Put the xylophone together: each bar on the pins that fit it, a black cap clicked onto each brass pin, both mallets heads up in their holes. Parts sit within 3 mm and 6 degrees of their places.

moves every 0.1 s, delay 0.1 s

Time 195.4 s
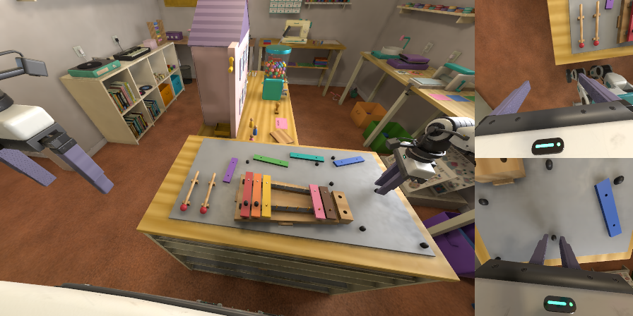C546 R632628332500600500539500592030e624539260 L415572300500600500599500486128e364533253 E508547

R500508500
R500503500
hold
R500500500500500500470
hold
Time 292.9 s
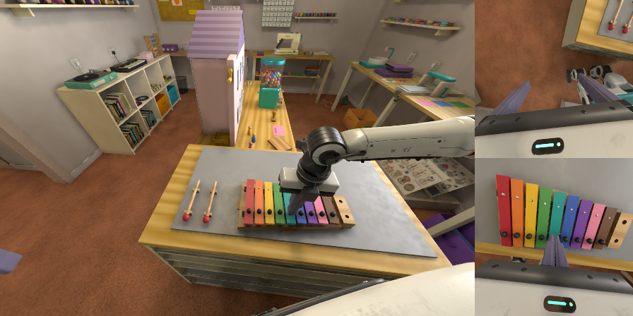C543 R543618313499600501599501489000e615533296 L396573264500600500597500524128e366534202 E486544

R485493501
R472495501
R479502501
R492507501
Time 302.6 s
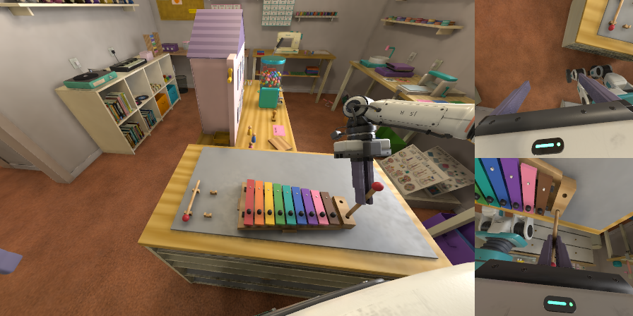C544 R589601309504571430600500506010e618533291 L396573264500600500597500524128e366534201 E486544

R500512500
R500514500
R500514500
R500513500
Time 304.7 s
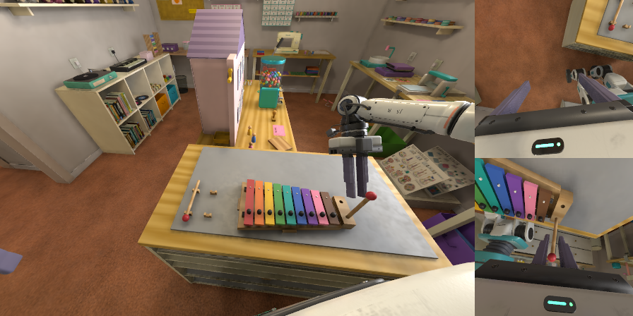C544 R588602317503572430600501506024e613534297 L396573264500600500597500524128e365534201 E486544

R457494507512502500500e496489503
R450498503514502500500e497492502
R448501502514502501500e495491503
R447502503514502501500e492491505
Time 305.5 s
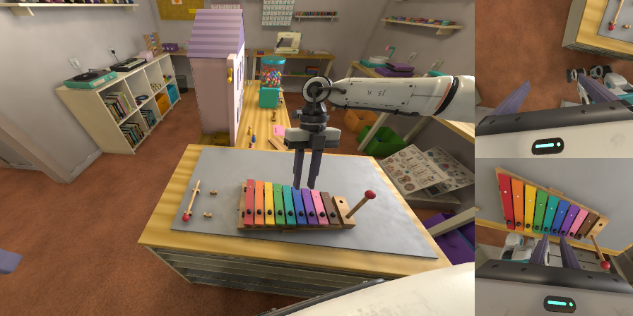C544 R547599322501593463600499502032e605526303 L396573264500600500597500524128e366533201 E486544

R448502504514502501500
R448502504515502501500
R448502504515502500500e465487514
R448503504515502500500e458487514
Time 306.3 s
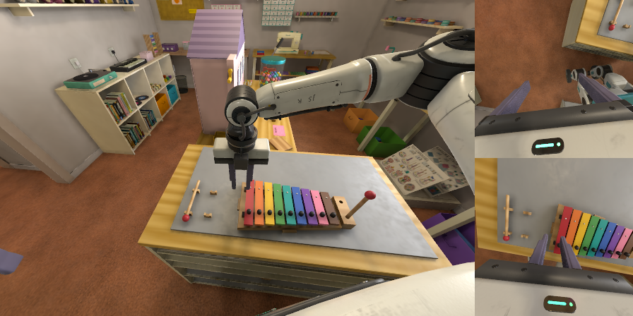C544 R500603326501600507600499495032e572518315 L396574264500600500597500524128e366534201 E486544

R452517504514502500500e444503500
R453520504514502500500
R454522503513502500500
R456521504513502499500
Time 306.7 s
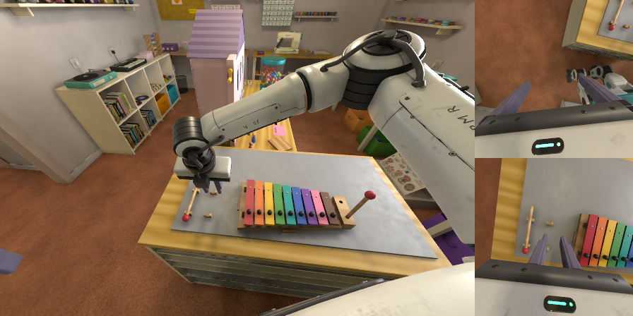C544 R478610327503596528600499492032e546519315 L396574264500600500597500524128e366534201 E486544

R458520503512501499500
R467518503510501500500
R481515502506501500500
R493510502503500500500
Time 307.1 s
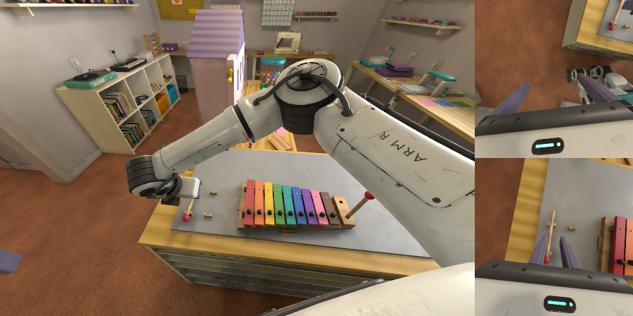C544 R460619329505590544599499489032e524527309 L396574264500600500597500524128e366534201 E486544

R498505501
hold
hold
hold
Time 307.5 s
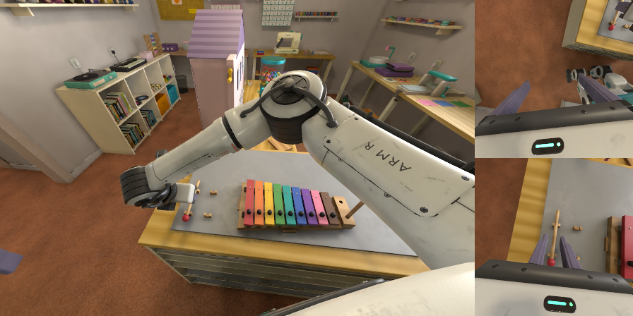C544 R458622329505589546599500489032e521529308 L396574264500600500597500524128e366534201 E486544

hold
R500505501
R501510501
R501515501
R501517500
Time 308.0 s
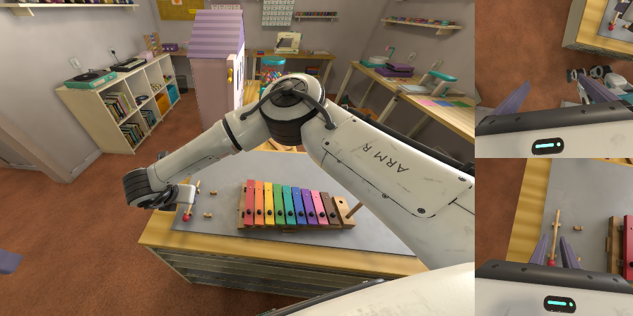C544 R458624329505588546599500489032e521530308 L396574264500600500597500524128e366534201 E486544

R501515500e502516502
R500511500e502515502
Re501508501
R500501500
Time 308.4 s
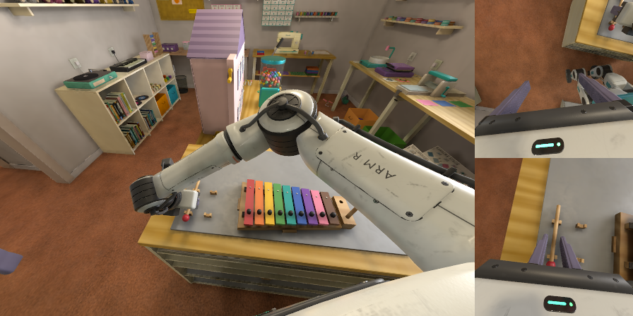C544 R458631329505589546599500489032e521536308 L396574264500600500597500524128e366534201 E486544

hold
R500500500500500500468
hold
hold
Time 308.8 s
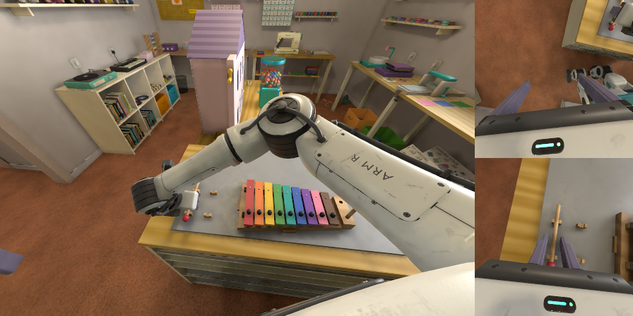C544 R459631329505589546599500489032e521537308 L396574264500600500597500524128e366534201 E486544

hold
hold
hold
hold
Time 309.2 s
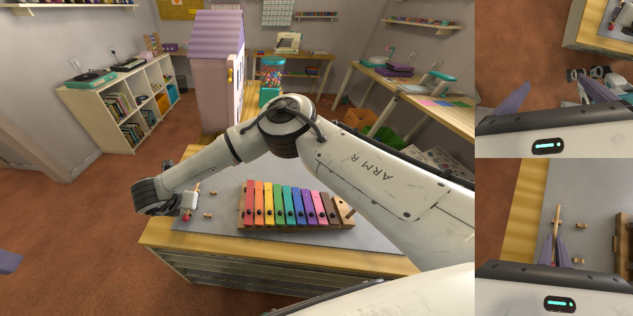C544 R459631329506588546599499489010e521537308 L396574264500600500597500524128e366534201 E486544

hold
R500492500
R502484500
R516479499495503501500
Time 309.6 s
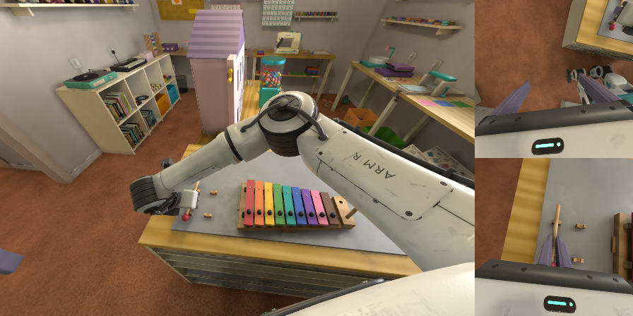C544 R459629329505588546599500489010e521536309 L396574264500600500597500524128e366534201 E486544

R531477498490507501500
R541476498487509502500
R547477496485510503500
R549477496484511503500
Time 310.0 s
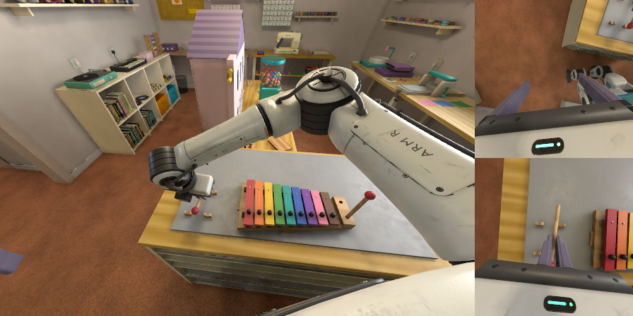C544 R473618328506595532598501479010e535529314 L396574264500600500597500524128e366534201 E486544

R548478496484511503500
R547480496484511504500
R547482496484511505500
R547485496485511505500e560498492
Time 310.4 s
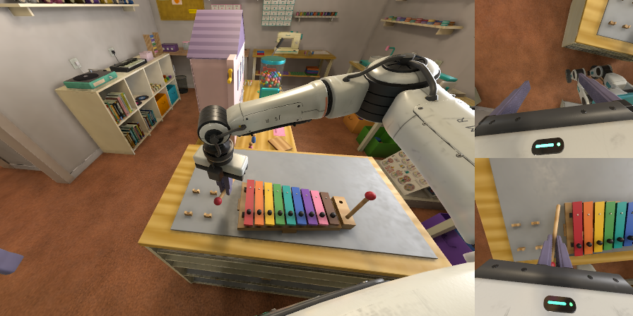C544 R494609326502600508593501463010e562525318 L396574264500600500597500524128e366534201 E486544

R547487497485510506500
R546489497485510507500
R545491497486511507500
R545493497486510507500
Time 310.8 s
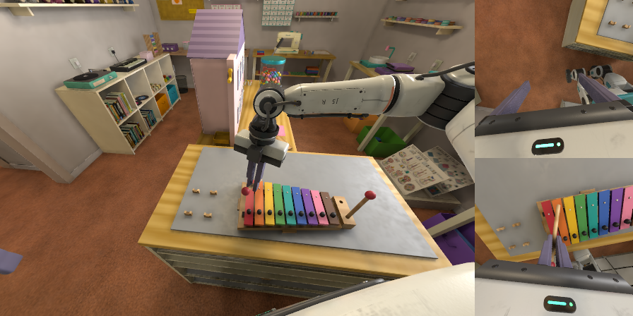C544 R514603325491599486586501448010e589526312 L396574264500600500597500524128e366534201 E486544

R545494497487510508500
R544494498487510509500
R544493498488510509500
R544493498488510510500
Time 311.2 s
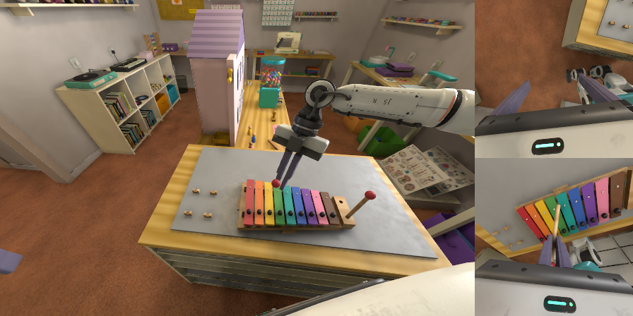C544 R534600324474592470576500435010e609532300 L396574264500600500597500524128e365534201 E486544

R543493499488510510500
R543493499489510511500
R543493500490510511500
R544493500490510511500
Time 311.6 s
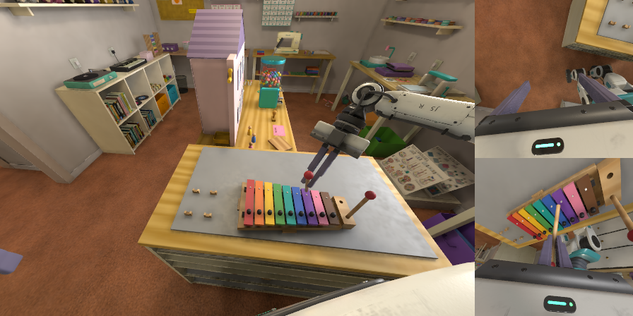C544 R554596323453579461565501424010e622536286 L396574264500600500597500524128e366534201 E486544

R544493500490510512500
R543494501491510513500
R542497501492510512500
R541503501493510512500
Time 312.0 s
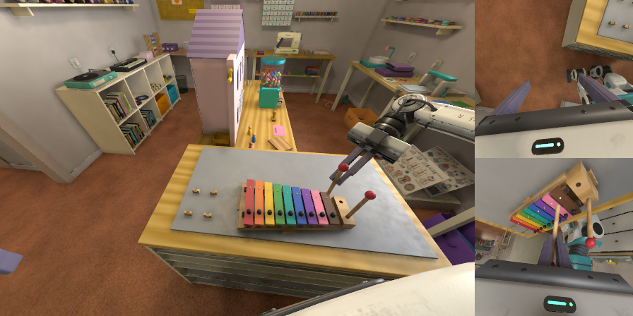C544 R574594323433562460552501414010e628539277 L396574264500600500597500524128e366534201 E486544

R538509502494509511500
R527512501495506508500
R514512501497503504500
R505507501499501502500e497500506
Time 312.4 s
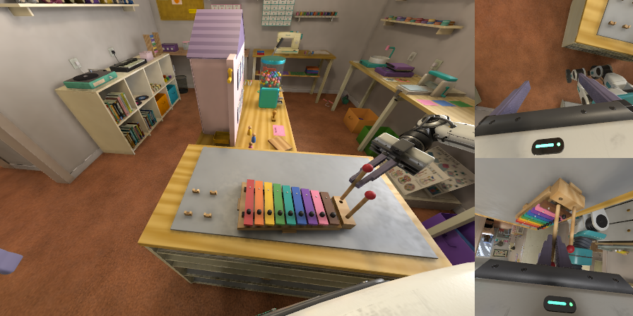C544 R588597323420547464541500409010e628542277 L396573264500600500597500524128e365534201 E486544

R502503500
hold
hold
hold
hold
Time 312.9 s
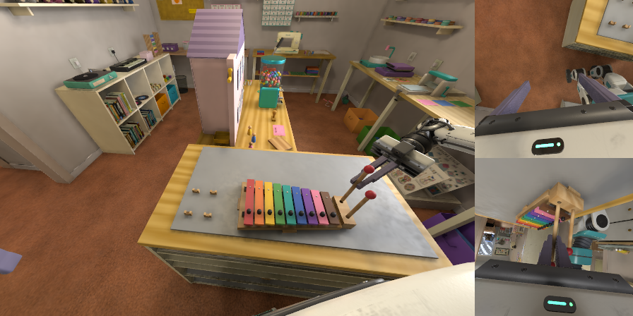C544 R589598324419547464540500409010e627541279 L396573264500600500597500524128e366533201 E486544

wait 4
R500503500
R500507499500500499500
R500508499
R500509499
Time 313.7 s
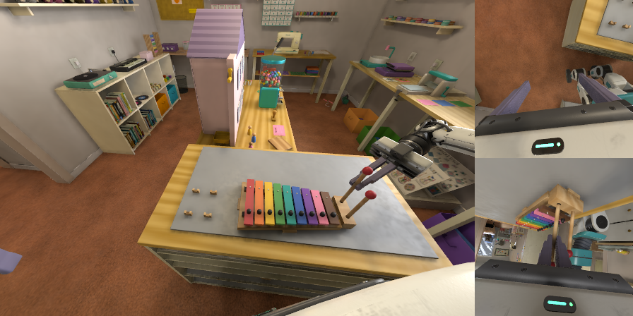C544 R589600323419547464541500409010e627542279 L396573264500600500597500524128e366533201 E486544

R500512500
R500514500
R500514500
R500512500
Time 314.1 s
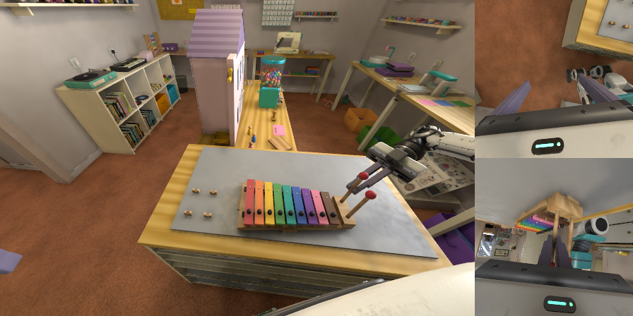C544 R589605323419547464541500409010e626543281 L396573264500600500597500524128e366533201 E486544

R500508500
hold
hold
R500501500500500500514
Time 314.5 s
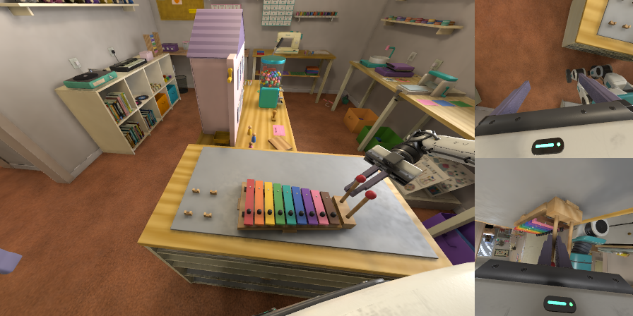C544 R589608323419547464541500409010e625545282 L396573264500600500597500524128e366533201 E486544

hold
hold
hold
R501499501
R505496502
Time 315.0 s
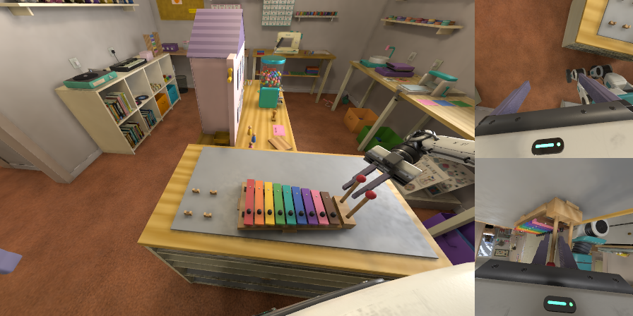C544 R589608323419547464541500409024e625545282 L396573264500600500597500524128e366533201 E486544

R510493505
R516489508501500499500
R520484509502500497500
R523476510503500493500
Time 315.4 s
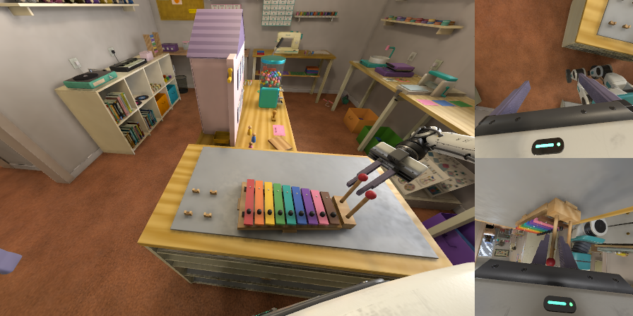C544 R593605325420548465541500409024e624545284 L396573264500600500597500524128e366533201 E486544

R524470511505500489500
R522470510505500488500
R519473508504500489540
R514481506503500492540
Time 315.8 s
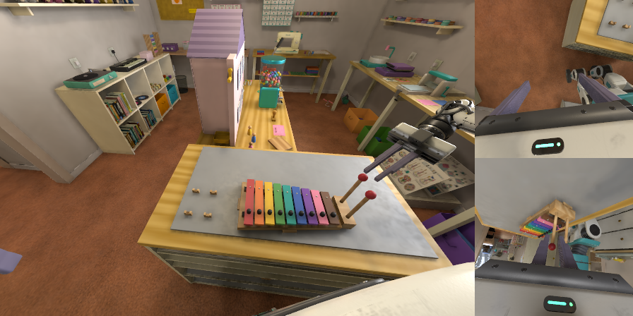C544 R604593330427561468540500408024e625539283 L396573264500600500597500524128e366533201 E486544

R509488504502500495540e499490500
R505494502501500498540
R501498501501499500534
hold
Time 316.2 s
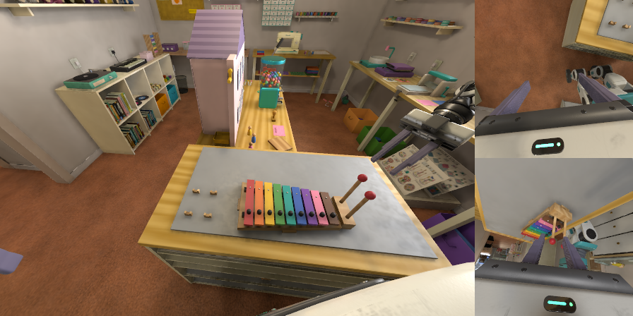C544 R608588332433568471540500408057e625535282 L396574264500600500597500524128e366534201 E486544

R500500500500500500500
hold
hold
hold
R495507498499500501460
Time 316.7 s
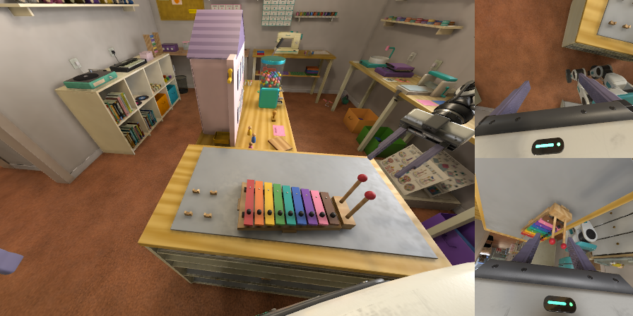C544 R608588332433568471540500409070e625535282 L396574264500600500597500524128e366534201 E486544

R489515495498500503460
R483526492497500505460
R478533490497500507464
R477530490498500506500
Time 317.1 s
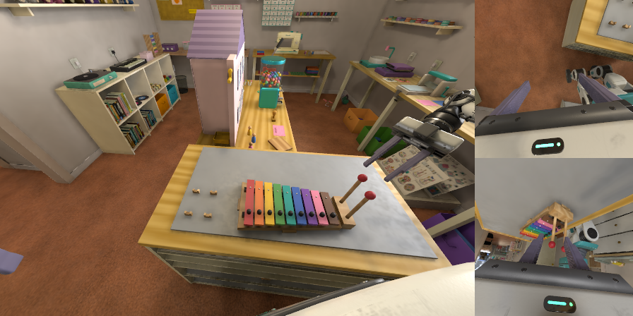C544 R604594330430565469541500409043e626538281 L396574264500600500597500524128e366534201 E486544

R480523492498500504500
R484517493
R486513494
R488509494
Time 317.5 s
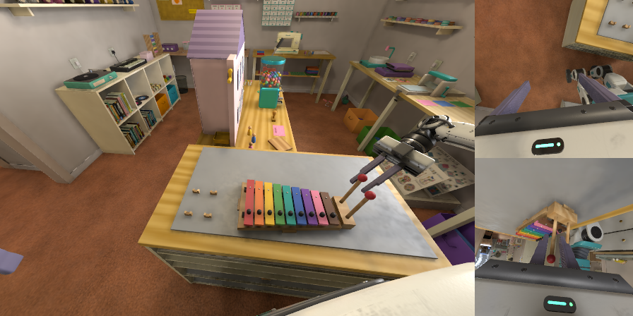C544 R595605326426559466541499409028e626541280 L396574264500600500597500524128e366534201 E486544

R490508495
R495505497
hold
R500500500
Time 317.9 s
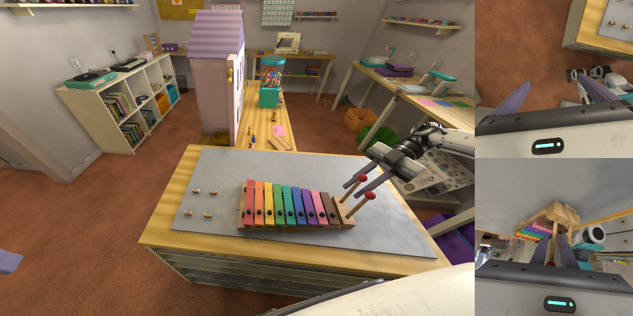C544 R590609324426559467541499409028e628541278 L396574264500600500597500524128e366534201 E486544

R500499500500500500472
hold
R500500500
hold
hold
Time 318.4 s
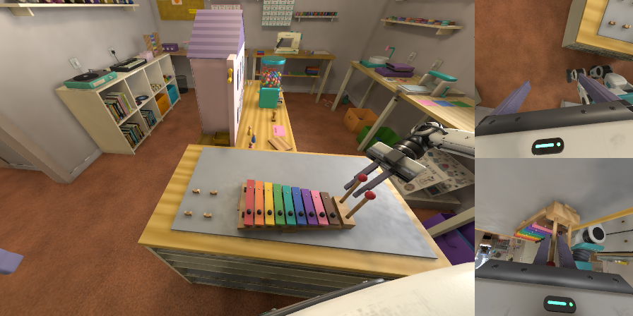C544 R590609324426559467541500409010e628541278 L396574264500600500597500524128e366534201 E486544

hold
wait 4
R498501499501500497500
R496501499503500494500
hold
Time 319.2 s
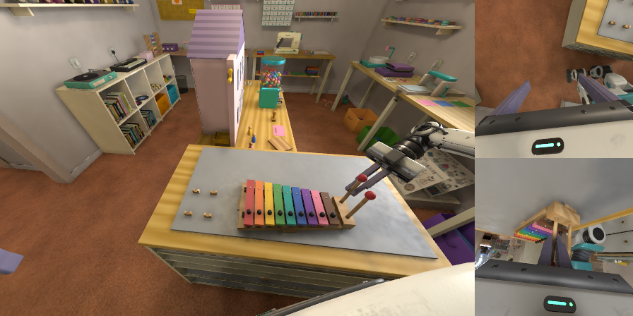C544 R590609324427560467541500409010e628541277 L396574264500600500597500524128e366534201 E486544

R500501500
hold
hold
R500501500500500500514
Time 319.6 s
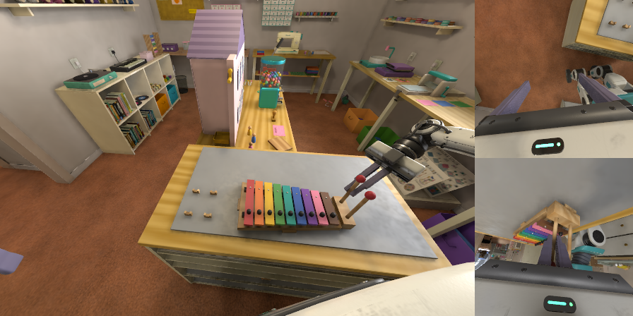C544 R589609324429563469541500409010e629540275 L396574264500600500597500524128e366534201 E486544

hold
hold
hold
hold
hold
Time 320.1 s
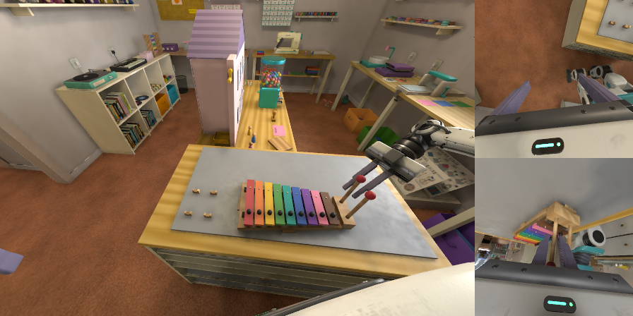C544 R589609324429563469541500409024e629540275 L396574264500600500597500524128e366534201 E486544

R500499500
R504495502
R509491504
R514485507
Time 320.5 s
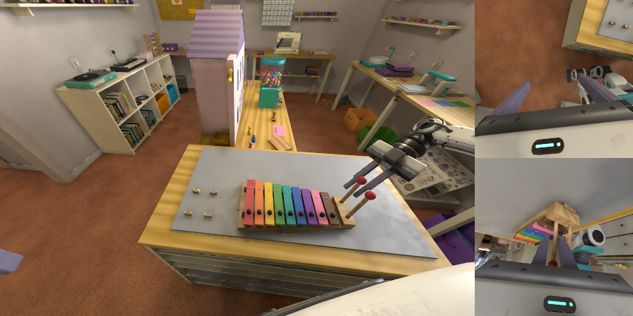C544 R591608324429563469541500409024e629540275 L396574264500600500597500524128e366534201 E486544

R518478508
R519469509
R519463509
R517464508
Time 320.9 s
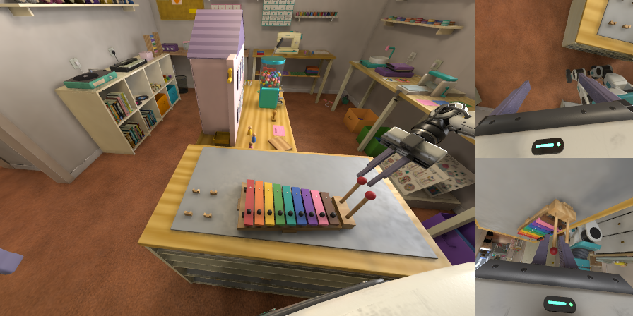C544 R599596328429563469540500409024e628539277 L396574264500600500597500524128e366534201 E486544

R514468506500499500540e493486512 Le500501500
R510476505499499500540e492479512 Le500502500
R507484504500500500540e492479511
R504492502500500500540e494485506
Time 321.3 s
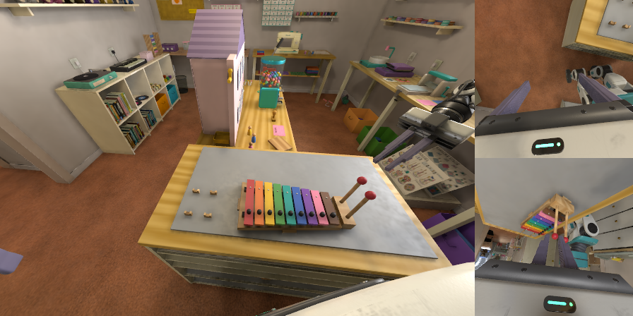C544 R604583331429563468541500409029e625533282 L396574264500600500597500523128e366534201 E486544

R502498500500500500530e498495501
hold
hold
hold
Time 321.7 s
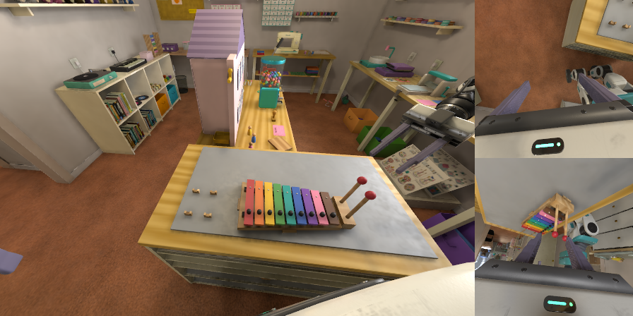C544 R605582331429563469541500409064e624529283 L396574264500600500597500524128e365534201 E486544

hold
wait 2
R497506499500500500460
R494514497499500501460
R490524495499500502460e505513495
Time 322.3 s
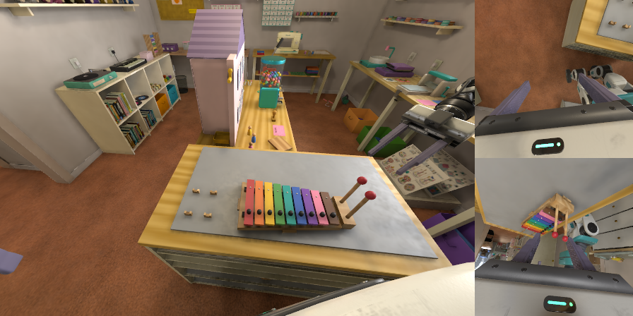C544 R605582331429563469541500409070e624530283 L396574264500600500597500524128e366534201 E486544

R487532494499500502500e505515494
R485536493499500502500e504514497
R484535493499500502479e503512498
R485527494e502508497
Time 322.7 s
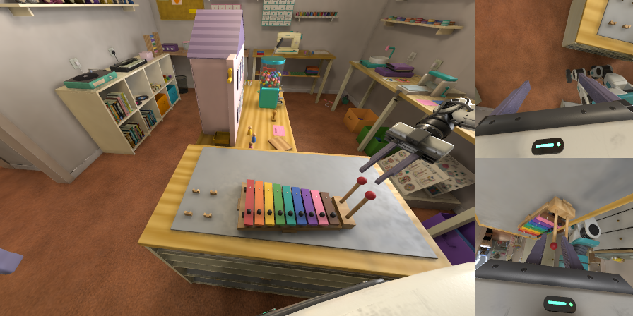C544 R599596328428560467541499409030e626536282 L396574264500600500597500524128e365534201 E486544

R487518494500500501500e502504495
R488512494
R489509495
R490508495
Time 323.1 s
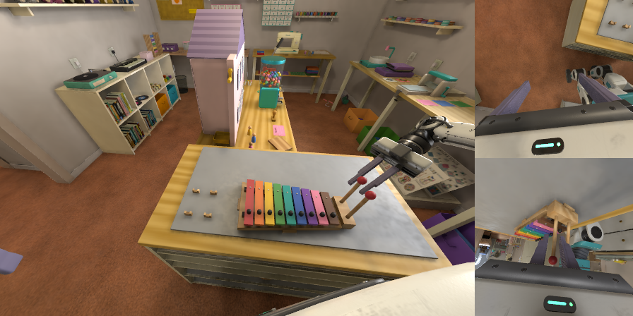C544 R593606325427559466542500409028e627538280 L396574264500600500597500524128e366534201 E486544

R491507496
R495504498
hold
hold
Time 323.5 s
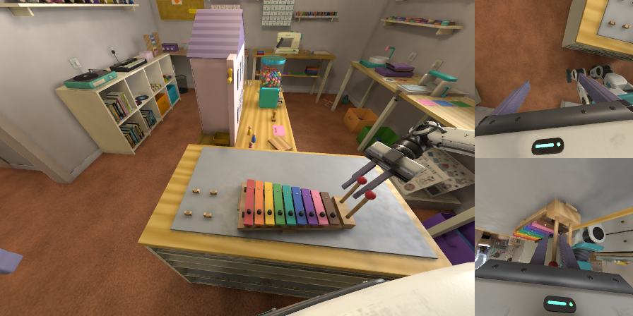C544 R589608324427559466542500409028e627538278 L396574264500600500597500524128e366534201 E486544

R500500500500500500472
hold
hold
hold
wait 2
